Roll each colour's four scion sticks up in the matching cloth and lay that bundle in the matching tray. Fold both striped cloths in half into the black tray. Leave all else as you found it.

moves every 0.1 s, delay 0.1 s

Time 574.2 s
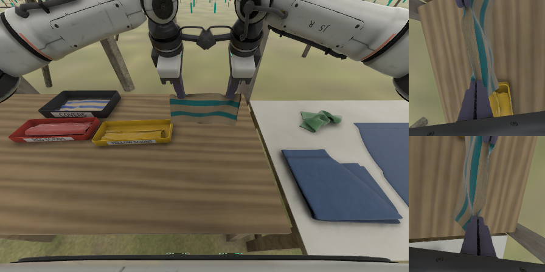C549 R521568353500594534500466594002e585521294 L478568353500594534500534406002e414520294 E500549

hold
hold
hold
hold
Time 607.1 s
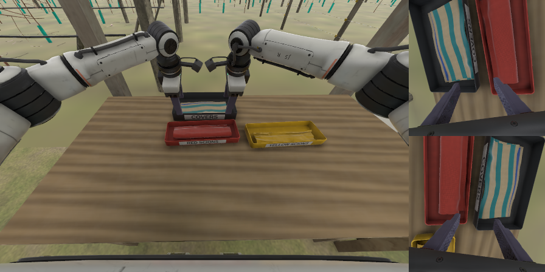C549 R525587364500596528498472596093e582527296 L470587363499596527502527404093e414533296 E500549

R512491465493500500517 L486491465494500500517e477495491
R511491464493500500500 L486491465494500500500e478492490
R511491464494500500518 L486491464494500500518
R511491465494500500500 L486491464493500500500
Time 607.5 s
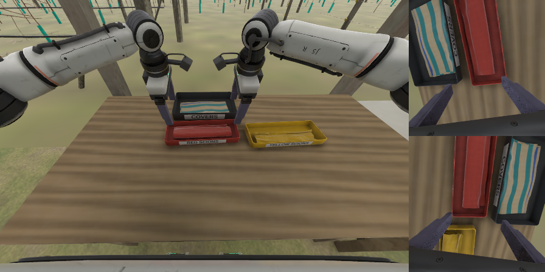C549 R530582350500598521498479598120e592524292 L465583349500598521502521402120e404529291 E500549

R510491468494500500500 L487491467494500500500
R507495480 L492495480496500500500
R503499494498500500500
R500501500
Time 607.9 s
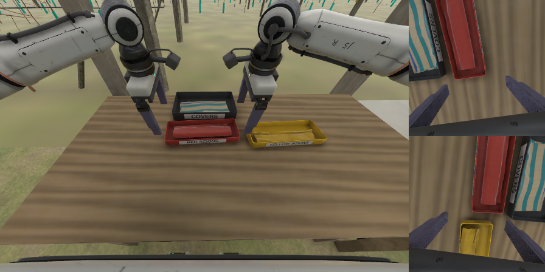C549 R534579339500599515498485599128e597523290 L461580338500599515502515401128e399529289 E500549

hold
hold
hold
L500500500
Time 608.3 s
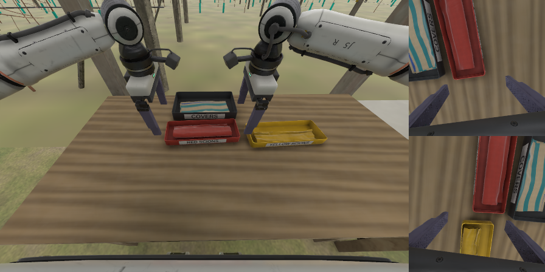C549 R533580339500599514498486599128e596523289 L461580338500599514502514401128e399529289 E500549

R499500500
hold
hold
hold
hold
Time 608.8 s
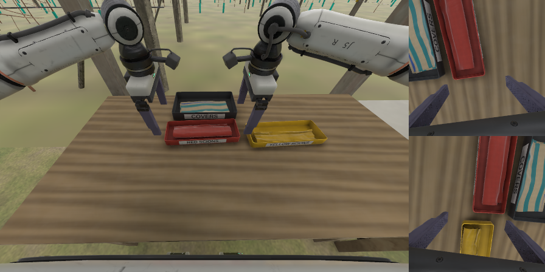C549 R533580339500599514498486599128e596523290 L461580338500599514502514401128e399529289 E500549

hold
hold
hold
hold
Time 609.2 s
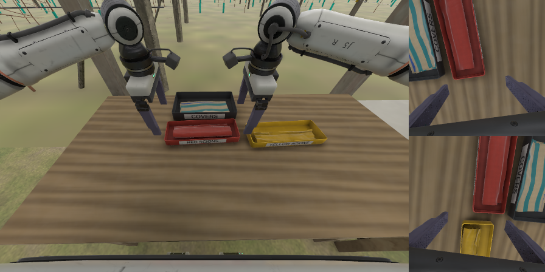C549 R533580339500599514498486599128e596523290 L461580338500599514502514401128e399529289 E500549

hold
hold
hold
hold
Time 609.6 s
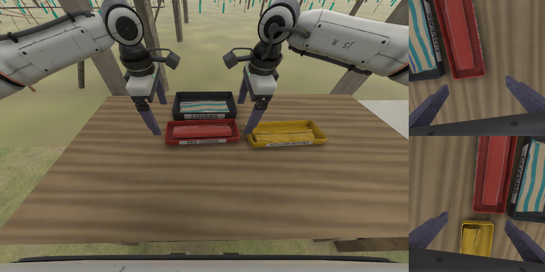C549 R533580339500599514498486599128e596523290 L461580338500599514502514401128e399529289 E500549

done
